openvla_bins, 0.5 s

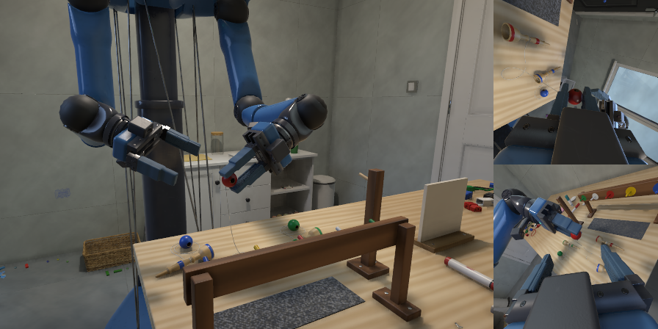R -125 -5 594, 91 42 -3, -28 55 -79, 93. L -27 28 576, -72 62 -31, -48 -76 -44, 28. Base. Camera 320, 0 -98 -20

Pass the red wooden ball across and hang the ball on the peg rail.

188 153 123 142 147 122 140 128 128 128 128 128 128 0 128 128 128
